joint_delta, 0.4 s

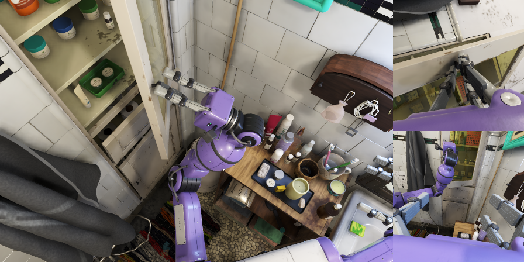R joints 37 78 80 120 -53 85 18, 322 -297 528, 64 76 -12, 75 -65 -11, 128. L joints 117 26 -18 93 -66 -97 -77, 587 192 707, 40 82 41, -19 -37 91, 13. Torso joints 408. Camera 194 178 1224, 45 -7 -89, -15 -99 0

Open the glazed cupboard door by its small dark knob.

L560407455356402469535498
